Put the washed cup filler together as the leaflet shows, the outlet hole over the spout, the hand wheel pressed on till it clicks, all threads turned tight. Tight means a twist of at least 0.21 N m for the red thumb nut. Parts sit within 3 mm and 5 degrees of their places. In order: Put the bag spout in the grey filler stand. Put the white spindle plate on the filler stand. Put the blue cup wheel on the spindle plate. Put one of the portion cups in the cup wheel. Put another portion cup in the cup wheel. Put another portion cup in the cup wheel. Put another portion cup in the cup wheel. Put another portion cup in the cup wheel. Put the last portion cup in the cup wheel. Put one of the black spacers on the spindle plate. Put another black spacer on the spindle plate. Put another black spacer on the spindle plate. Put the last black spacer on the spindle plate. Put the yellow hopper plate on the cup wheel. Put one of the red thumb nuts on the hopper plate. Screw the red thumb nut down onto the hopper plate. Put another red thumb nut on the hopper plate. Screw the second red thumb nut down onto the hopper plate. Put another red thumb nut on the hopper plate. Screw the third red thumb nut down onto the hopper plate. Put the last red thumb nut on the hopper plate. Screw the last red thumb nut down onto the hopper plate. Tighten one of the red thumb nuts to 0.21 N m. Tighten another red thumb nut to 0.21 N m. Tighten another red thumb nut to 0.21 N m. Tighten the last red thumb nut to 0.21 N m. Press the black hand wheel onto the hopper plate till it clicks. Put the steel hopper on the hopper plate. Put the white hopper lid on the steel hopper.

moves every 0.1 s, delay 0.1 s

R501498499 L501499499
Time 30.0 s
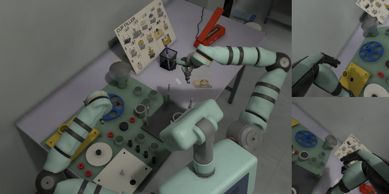C551 R534724462500600500441500581081t513490603i518589604m503590605e623691442 L446733417500600500559500420081t513510603i518411604m503410605e423713337

Lm500501500
L500498499i498500500m500516499
R500499499 Li496500500m500537488
Li496500500m501547468
Li497500500m502536463
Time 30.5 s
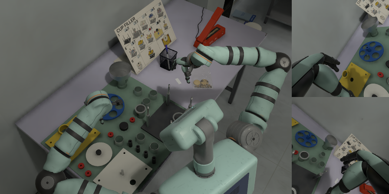C551 R534724462500600499441500581081t513490603i518589604m503590605e623691442 L446733417500600500559500420074t513510603i515411604m503437600e423713337

Lm501517472
hold
Lm500502494
Lm500500496
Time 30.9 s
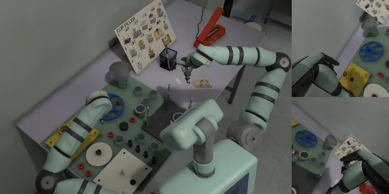C551 R534724462500600499441500581081t513490603i518589604m503590605e623691442 L446733417500600500559500420061t513510603i513411604m505464566e423713337

L503499501t500496501i500504501
L506501505
L511506511500501500500t500496501i500505501
L516512518500503500500t500496501i500504501
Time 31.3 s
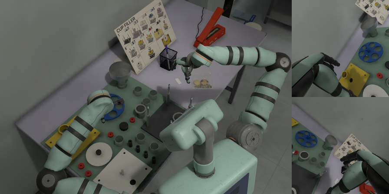C551 R534724462500600499441500581081t513490603i518589604m503590605e623691442 L448734419500600500559500419055t513507604i513415605m505463562e423713339

L520518523500507500500t500490502i500510502m500500499
L522521525501513500500t500497500i500502500m501500500
L523522525501517500500t500494501i500506501m500500499
L522523525501518500500t500489501i500512501m500500497
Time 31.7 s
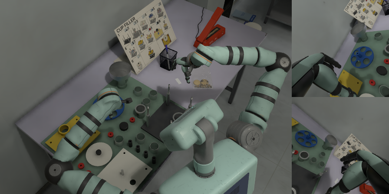C551 R534725462500600499441500581081t513490603i518589604m503590605e623691442 L456742429500600499547499412046t513501605i513422606m505463562e426718349

L522523524501518500500t500502499i500497499m500500501
L522523524501518500500m500500501e511532522
L521523524501518500500m500500502e513532521
L521524524501518500500
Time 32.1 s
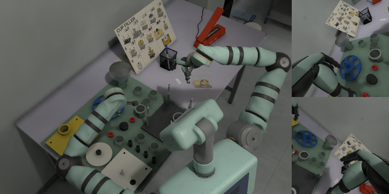C551 R534724462500600499441500581081t513490603i518589604m503590605e623691442 L466753441500600499522499402046t513500605i513421606m505463562e430730359

L521524523501518500500
L521525523501518500500
L520525523501518500500
L520525523501517499500
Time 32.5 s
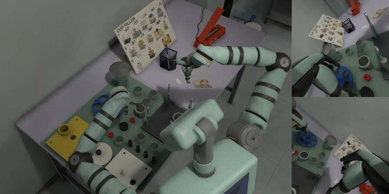C551 R534725462500600499441500581081t513490603i518589604m503590605e623691442 L475764452500600499494499400049t513503604i513419605m505463562e437741367

R500498498 L519525522501517499500
L519526522501518500500
L518527521501516500500
L517528519501512500500
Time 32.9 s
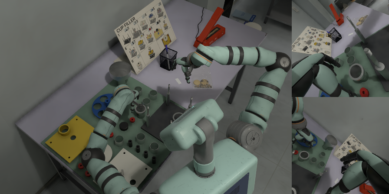C551 R534724462500600499441500581081t513490603i518589604m503590605e623691442 L484776462500600499469499405049t513503604i513419605m505463562e446749374

L514525515501507500500
L508519509
L503511503
hold
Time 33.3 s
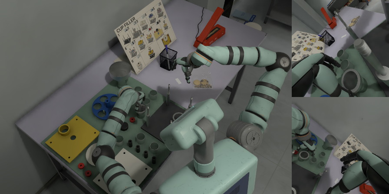C551 R535725462500600499441500581081t513490603i518589604m503590605e623691442 L489787468500600499460499408049t513503604i513419605m505463562e455754379

L500499498501500500500
hold
L500499499
hold
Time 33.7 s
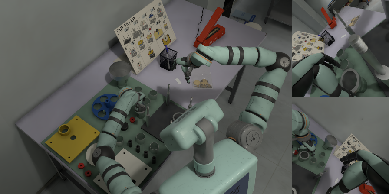C551 R534724462500600499441500581081t513490603i518589604m503590605e623691442 L489787468500600500460500408049t513503604i513419605m505463562e455755379

hold
L499501499
L499505499
L500508499
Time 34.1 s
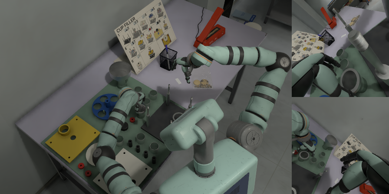C551 R534724462500600499441500581081t513490603i518589604m503590605e623691442 L489788469500600500460500408049t513503604i513419605m505463562e455755379

L500508498
L500507498501501500500
L500505499
L500502499500500500500
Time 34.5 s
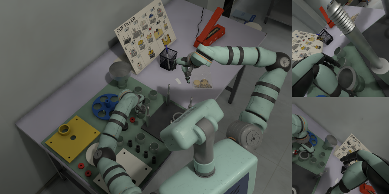C551 R534724462500600499441500581081t513490603i518589604m503590605e623691442 L489792469500600500460501409049t513503604i513419605m505463562e455757379

hold
hold
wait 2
L499497497
hold
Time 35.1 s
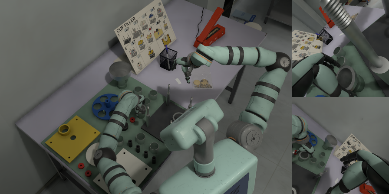C551 R534724462500600499441500581081t513490603i518589604m503590605e623691442 L489793469500600500460500408049t513503604i513419605m505463562e456758379

L500497497
hold
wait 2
Lt500494500i500506500
hold
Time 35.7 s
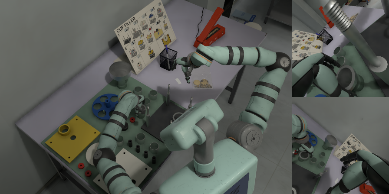C551 R534724462500600499441500581081t513490603i518589604m503590605e623691442 L489793468500600500460500408049t513503604i513419605m505463562e455758378

Lt500494500i500506500
Lt500495500i500506500
Lt500495500i500506500
Li500506500
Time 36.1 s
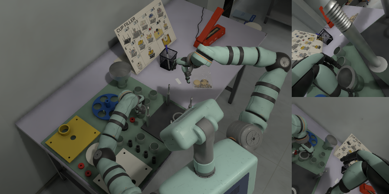C551 R534724462500600499441500581081t513490603i518589604m503590605e623691442 L489792468500600500460500408038t513495604i513427605m505463562e455758378

Lt499500500i500501500
Lt500495500i500506500m500500499
Lt500488500i500512500m500500497
Lt501483499i501517499
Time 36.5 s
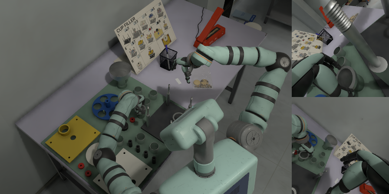C551 R534724462500600499441500581081t513490603i518589604m503590605e623691442 L489792468500600500460500408035t513494604i513429605m505463562e455758378

L500496499t501483499m500500497
L500490499t501482498i501517498m500500497
L500480498t501483498i501517497
L501465498m500500497
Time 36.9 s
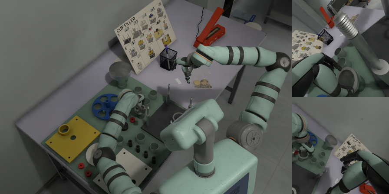C551 R534725462500600499441500581081t513490603i518589604m503590605e623691442 L489790468500600500460500408029t513490605i513433606m505463558e455757379

L504455497500499500500t501482497
L509450494500497500500
L516449491500495500500m500500498
L524452488500494500500
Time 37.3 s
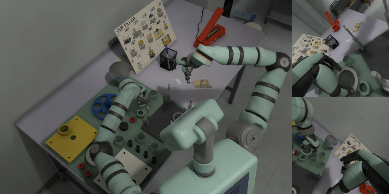C551 R534724462500600499441500581081t513490603i518589604m503590605e623691442 L492771467500600500463500407029t512490605i513434605m505463556e454748380

L532459485500494500500
L538467482500494500500t502482497m500499498
L543475479500494500500
L547484478500493500500
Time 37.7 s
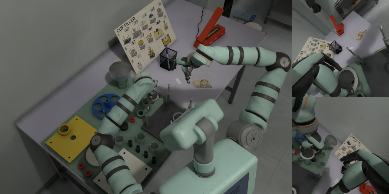C551 R534724462500600499441500581081t513490603i518589604m503590605e623691442 L507755460500600501472501404029t512490605i513434605m505463553e455736383

L548494477500493499500
L548504477500494499500
L543514480499495500500
L533523484499496500500
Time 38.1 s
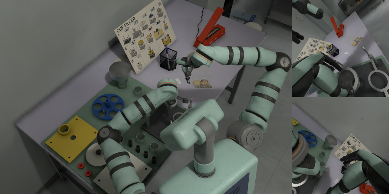C551 R535724462500600499441500581081t513490603i518589604m503590605e623691442 L528755451500600501481501402030t512490605i513434605m505462553e462730387

L522525488500497499500
L512520493
L504513496500500500500
L501505498
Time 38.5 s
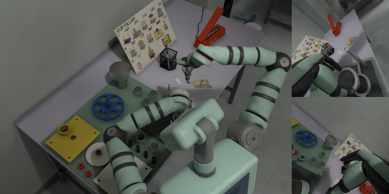C551 R534724462500600499441500581081t513490603i518589604m503590605e623691442 L536765447500600500485500401030t512490605i513434605m505462553e467734389

hold
hold
hold
L499499501497500497500
L498499504493500495500
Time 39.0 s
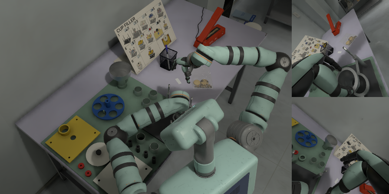C551 R535724462500600499441500581081t513490603i518589604m503590605e623691442 L537766447500600500485500401030t512490605i513434605m505462553e468735389

L499500505492500495500
L500501502495500497500
L500503499
L499504498
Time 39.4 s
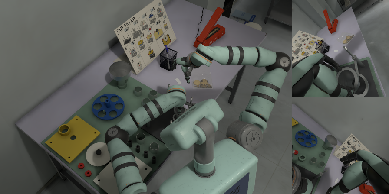C551 R534725462500600499441500581081t513490603i518589604m503590605e623691442 L537767449506599490485491402030t512490605i513434605m505462553e469736390

L499503498
L500503499
L500504499
L500504498
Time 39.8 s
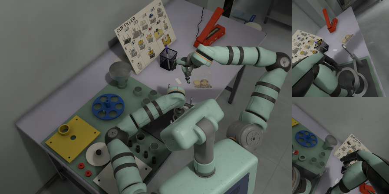C551 R534724462500600499441500581081t513490603i518589604m503590605e623691442 L536769449506599490485491402030t512490605i513434605m505462553e468737389

L500503498
L500503498
L500503499
L500503499
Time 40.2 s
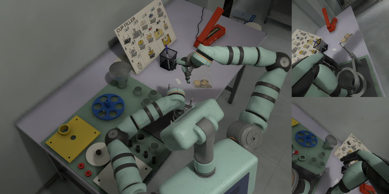C551 R534724462500600499441500581081t513490603i518589604m503590605e623691442 L536772448506599490485491402030t512490605i513434605m505462553e468739389

L499504499
L499504498
L500503498
L500503498
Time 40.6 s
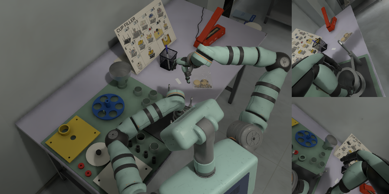C551 R534724462500600499441500581081t513490603i518589604m503590605e623691442 L536774449506599490485491402030t512490605i513434605m505462553e468740389

L500504499
L500504499
L500503498
L500503498
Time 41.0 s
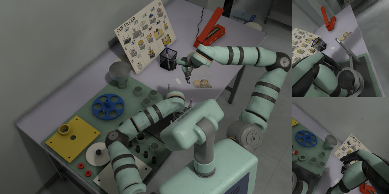C551 R534724462500600499441500581081t513490603i518589604m503590605e623691442 L536777449506599490485491402030t512490605i513434605m505462553e468742389

L500503499
L500503499
L499504498
L499505499
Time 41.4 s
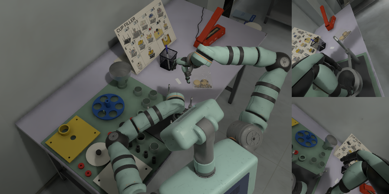C551 R534724462500600499441500581081t513490603i518589604m503590605e623691442 L537779448506599490485491402030t512491605i513434605m505462553e468743389

L500503499
L500501498
hold
hold
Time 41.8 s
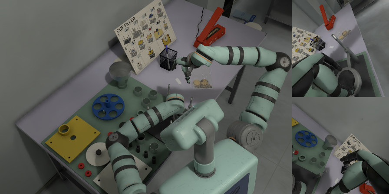C551 R534724462500600499441500581081t513490603i518589604m503590605e623691442 L536780448506599490485491402030t512491605i513434605m505462553e468744388

L500498499
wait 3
L500499498t500485498i501513498
Lt500494500i500505500
L500500498t500501500i500499500
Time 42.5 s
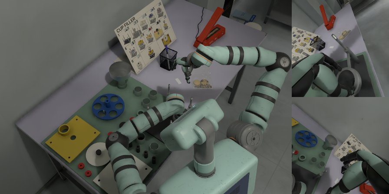C551 R534724462500600499441500581081t513490603i518589604m503590605e623691442 L536780448506599490485491402030t512491605i513434605m505462553e468744388

Lt500502500i500499500
Lt500503500i500498500
Lt500504500i500498500
Lt500506500i500494500m500500501
Lt500512500i500490500m500501505
L500500499t501512500
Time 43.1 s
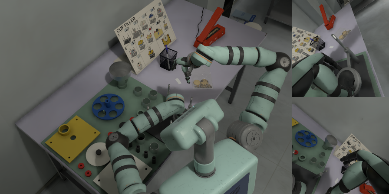C551 R534724462500600499441500581081t513490603i518589604m503590605e623691442 L536780448506599490485491402034t512493604i512430606m505462553e468744388

Lt501510499m500500505
Lt500501500m500500505
Lt500497500m500500505
L500497498t500496500
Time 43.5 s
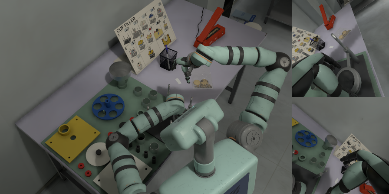C551 R534724462500600499441500581081t513490603i518589604m503590605e623691442 L536781449506599490485491402050t513505604i512422606m505463559e468745388

L499489498t500497500
L499478498
L496466496501498499500
L491456493502496498500
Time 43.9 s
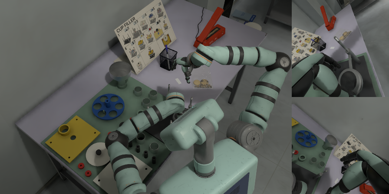C551 R534724462500600499441500581081t513490603i518589604m503590605e623691442 L536776448506599490485491402046t513501604i512422606m505463562e468742389

L483457488502495498500
L476462483502493498500
L467473478503492497500
L460485474503492497500
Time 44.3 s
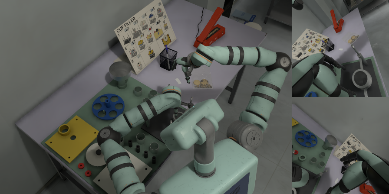C551 R535724462500600499441500581081t513490603i518589604m503590605e623691442 L530759444510599495492495400046t513501604i512422606m505463562e460731386

L456498471503492497500e458508470
L455509470503491497500e459517466
L458516472502492497500
L463519476502494498500
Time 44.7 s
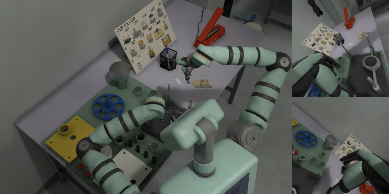C551 R534724462500600499441500581081t513490603i518589604m503590605e623691442 L511757433515599502505502400046t513501604i512422606m505463562e442733374

L473519482501497499500
L483516487
L491509493
hold
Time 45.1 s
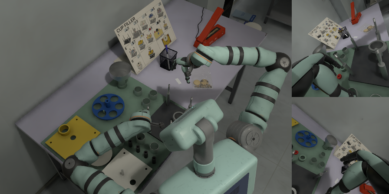C551 R534724462500600499441500581081t513490603i518589604m503590605e623691442 L499765425518598506511504401046t513501604i512422606m505463562e432741361

hold
hold
hold
hold
